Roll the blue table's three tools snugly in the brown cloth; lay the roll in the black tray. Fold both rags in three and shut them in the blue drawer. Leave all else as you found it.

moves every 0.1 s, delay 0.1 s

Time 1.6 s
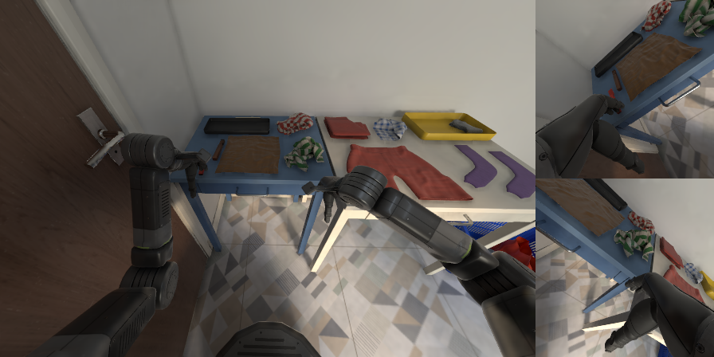C546 R545619335500600500503500600096t515488623i521606624m504606625r487607622l472604602e609595270 L445606349500600500497500400096t515512623i521394624m504394625r487393622l472396602e433617277 E502536

hold
hold
R500496499e502493501 L500496499
R500489499e505480501 L500489499e498490499
R500479499501500500500e506465500 L500479499501500500500e496479497
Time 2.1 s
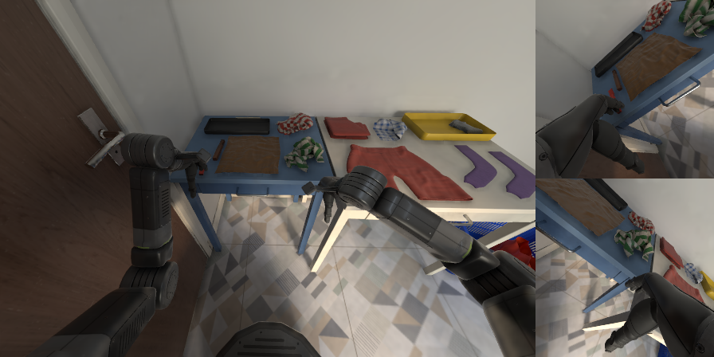C546 R546619335500600500503500600096t515488623i521606624m504606625r487607622l472604602e609595270 L445606349500600500497500400096t515512623i521394624m504394625r487393622l472396602e434617277 E502536

R500472499e505458498 L499472498e496472495
R500469499e504456498 L499469498e496468496
R499471499e502460498 L499471499e497469496
R499473500e501463498 L500474500e497470496
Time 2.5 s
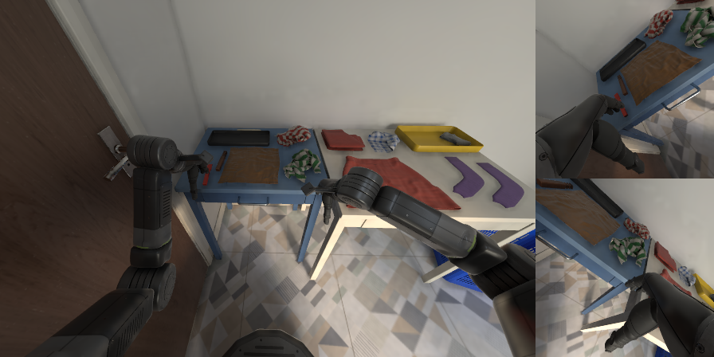C543 R546618341500600501503499600096t515488623i521606624m504606625r487607622l472604602e611590276 L445605355500600501497501400096t515512623i521394624m504394625r487393622l472396602e432617282 E502536

R500476499e500467496 L500477500e498473494
R500477499e500469496 L500478499e499474494
R500478499e500469496 L500477499e499474495
R500478499e500469497 L500478499e498474495
